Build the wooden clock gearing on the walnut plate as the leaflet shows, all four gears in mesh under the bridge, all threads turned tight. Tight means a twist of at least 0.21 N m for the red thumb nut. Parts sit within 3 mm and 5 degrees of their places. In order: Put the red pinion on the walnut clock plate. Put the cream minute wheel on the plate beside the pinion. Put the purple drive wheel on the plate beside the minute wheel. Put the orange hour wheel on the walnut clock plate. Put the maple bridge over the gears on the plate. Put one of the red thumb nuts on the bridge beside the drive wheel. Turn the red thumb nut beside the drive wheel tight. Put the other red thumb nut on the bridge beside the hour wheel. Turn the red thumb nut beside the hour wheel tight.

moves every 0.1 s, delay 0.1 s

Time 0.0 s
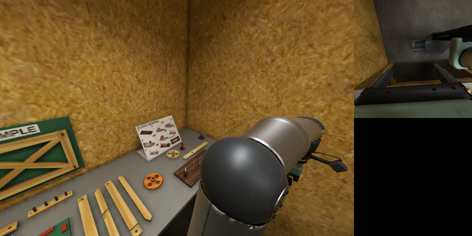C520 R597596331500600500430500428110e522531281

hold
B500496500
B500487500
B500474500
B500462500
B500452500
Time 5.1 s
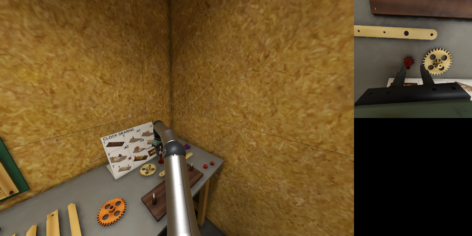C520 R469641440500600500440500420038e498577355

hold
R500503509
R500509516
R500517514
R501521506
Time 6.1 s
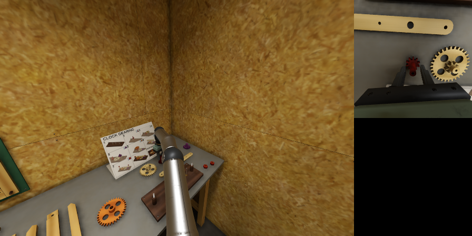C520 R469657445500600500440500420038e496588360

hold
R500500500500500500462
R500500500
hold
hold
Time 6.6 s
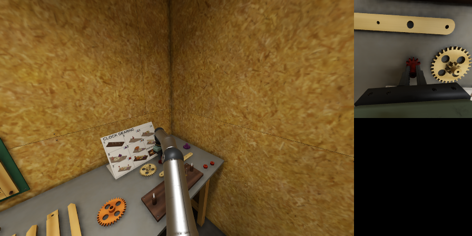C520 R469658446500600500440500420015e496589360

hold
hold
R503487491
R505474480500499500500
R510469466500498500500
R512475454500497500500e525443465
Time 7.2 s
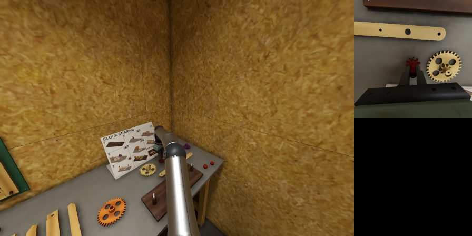C520 R471649437500600500442500419015e501574353

R514478447500496500500
R514480445499496500500
R514482446499496500500
R515482445499496500500
R515483445499496500500
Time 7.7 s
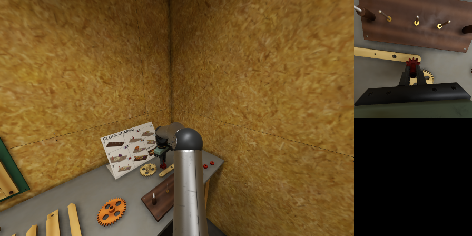C520 R479638408500600501448501415015e511547329

R514484446499496500500
R513485449499496500500
R512489453499497500500
R509496463499498500500
R507503473499498500500
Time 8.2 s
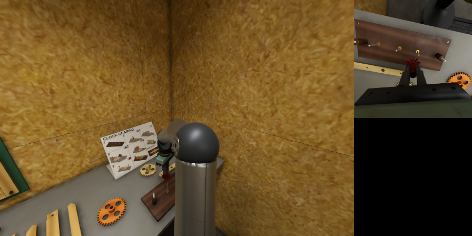C520 R486632381500600501453501412015e511534304

R504507486
R502508495
R500506500
hold
hold
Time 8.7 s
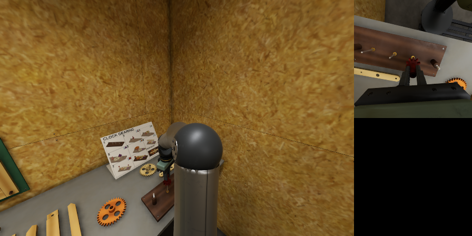C520 R487636377500600500454500411015e511534302

hold
R500502501
R501504501
R501506500
R500506500
R500506500
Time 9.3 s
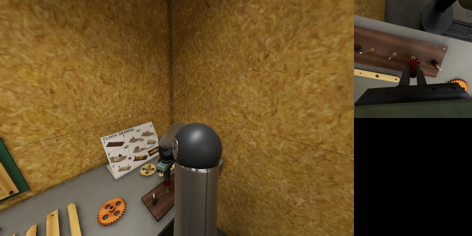C520 R487638378500600500454500411015e511534303

R500506500
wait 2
R500500500
hold
R500502500
R500509500
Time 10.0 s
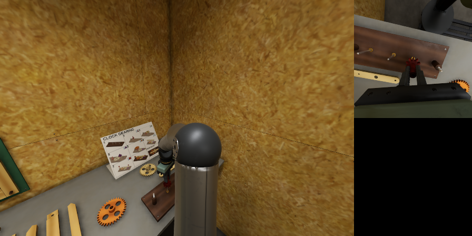C520 R487639378500600500454500411015e512535304

R500516500
R500520500
R500520500
R500517500
R500513500
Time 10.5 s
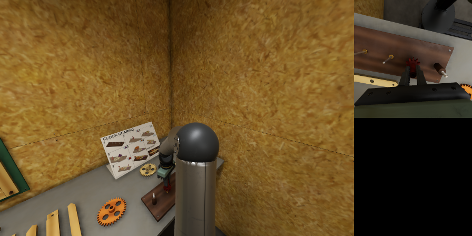C520 R487649378500600500454500411015e512537309

R500509500
R500507500
hold
R500502500
hold
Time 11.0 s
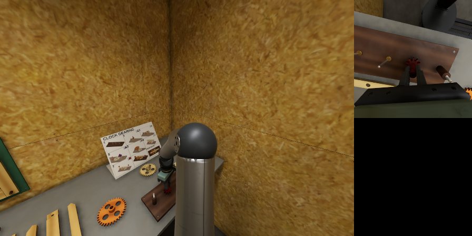C520 R487653378500600500454500411015e512538311

hold
R500500500500500500516
hold
R500499500
hold
hold
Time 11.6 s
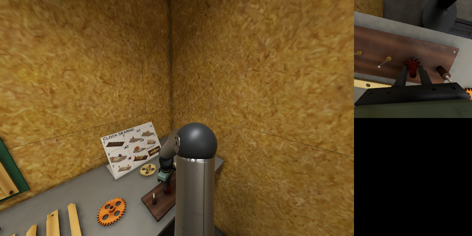C520 R487652378500600500454500411031e512537311

hold
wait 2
R500481500500501500511
R497464504500504500500
R483469520500517500500e497501504
R468485538499532500500e493513531
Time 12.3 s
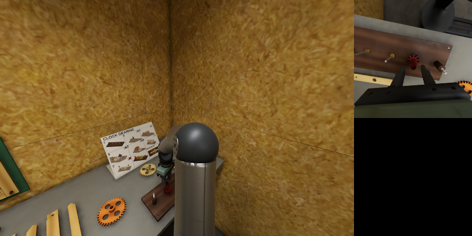C520 R484641382500600500444500417042e511536309

R462498546499542500500
R461504545500547500500
R462508544501550500500
R463509544501550500500
R463510544501548500500
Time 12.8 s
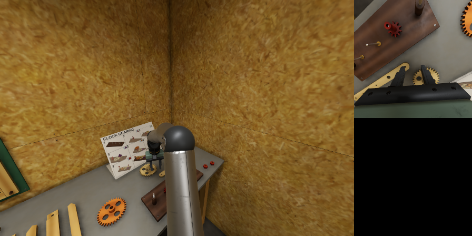C520 R463643406500600499400500491042e499550331

R464512543501545500500
R470514536501535500500
R478515527501523501500
R488514515501513501500
R495512507501506500500
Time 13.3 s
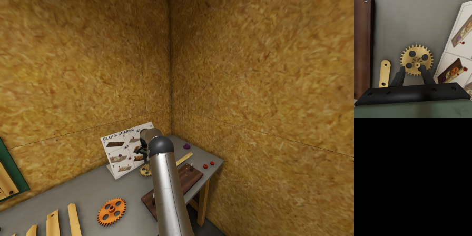C520 R449650423500600500412500547042e485566344

R498506502500502500500
hold
hold
hold
hold
R498507502501495500500
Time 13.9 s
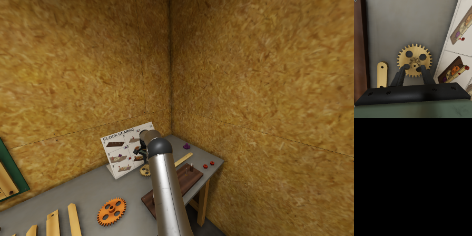C520 R449652423500600500412500548042e485567345

R497514503501491500500
R497517502500494500500
R499515501e503507506
R500511500500499500500e503505504
R500507500
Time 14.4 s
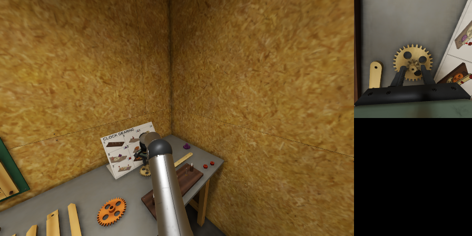C520 R448659424500600500409500541042e485570347

hold
R500501500
R501501500500500500460
R500500500500500500460
R500500500500500500465
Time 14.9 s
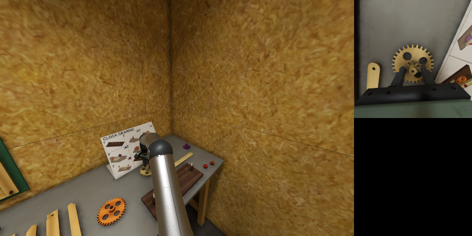C520 R448660424500600500408500540020e485570347

hold
hold
hold
R503483498500503500500
R507468495500509500500
R521466487500523500500
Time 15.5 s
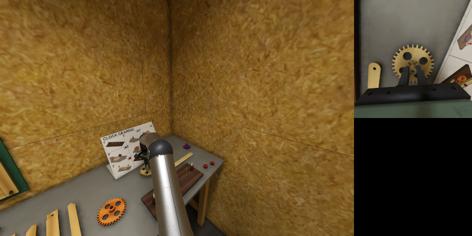C520 R449655423500600500410500543018e486567345

R534474480500536500500
R539479477500543500500
R536484478499545500500
R534488480499545500500
R533489480500545500500
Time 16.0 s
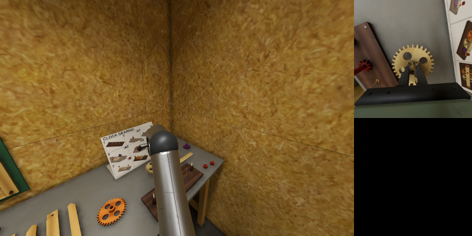C520 R466643413500600500462500593018e491551330

R532490480500544499500
R532490481500545499500e508484480
R534489480500545500500
R536489479500545500500
R536491478499543500500
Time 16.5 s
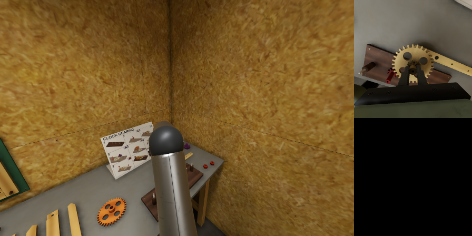C520 R485637402500600501546499589018e495542318

R536493478499539500500
R531498482500529500500
R522504487500519499500
R512509493499510499500
R505509497500504500500
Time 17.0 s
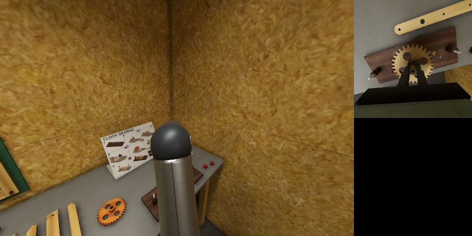C520 R501637392501600500586500550018e498538311

R501506499500501500500
hold
hold
hold
R500503501
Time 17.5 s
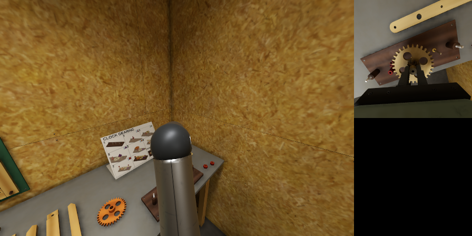C520 R501639392501600500587500549018e498538312

R500506501
R500507500
R500506500
R500504500
hold
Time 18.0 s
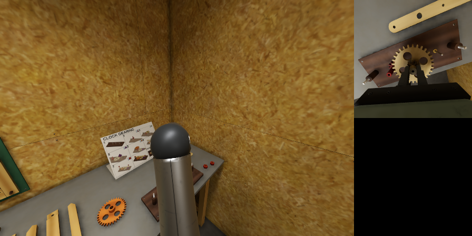C520 R501642392501600500587500549018e497539313

hold
hold
R500508500500501500500
R500517500500502500500
R500521501
R500520500500501500500
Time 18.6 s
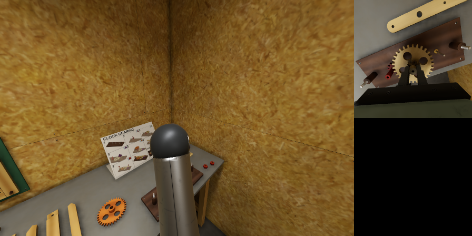C520 R501647392501600499588500547018e497541316

R500517500
R500513500
R500509500
R500508500
hold
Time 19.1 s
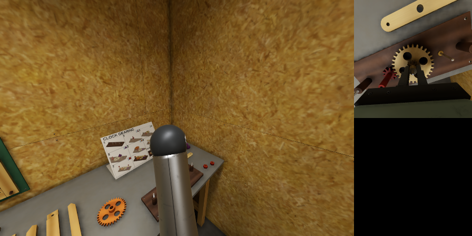C520 R501655392501600499588500547018e496543320

hold
R500501500500500500517
R500500500
hold
hold
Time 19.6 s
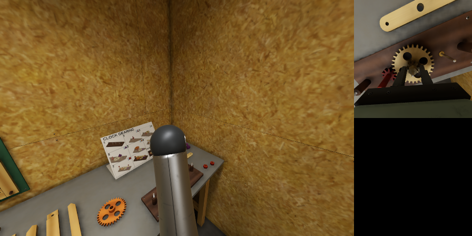C520 R501655392500600500588500547035e496543320

hold
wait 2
R500481500500500500511
R501464505501501500500
R506467525505503500500
R511480549510505501500
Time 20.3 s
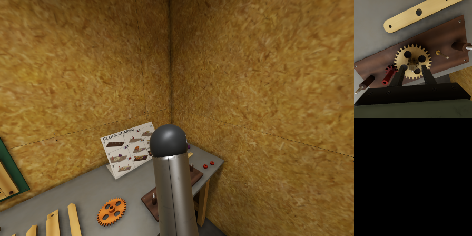C520 R502645394500600502589499546046e496541317

R514493561513506501500e505513524
R514499564515507501500
R514503566518508502500
R514504566520509503500
R515503566521510504500
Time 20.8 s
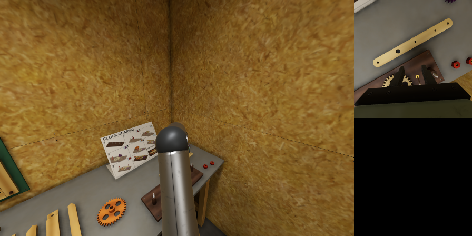C520 R509642428500596528594491532046e499550331

R515503567521509504500
R515503566521509505500
R515503566521509506500
R515502565520508506500
R515502565520507506500
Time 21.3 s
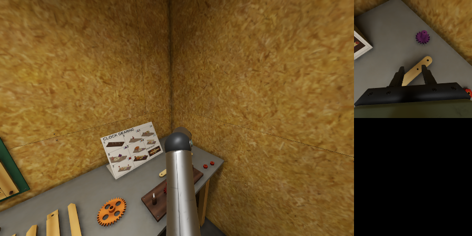C520 R517643464499579562599492512046e505565347

R515504563518506506500
R514506559515505505500
R511509546511503504500
R508510532508502503500
R506510519505501502500
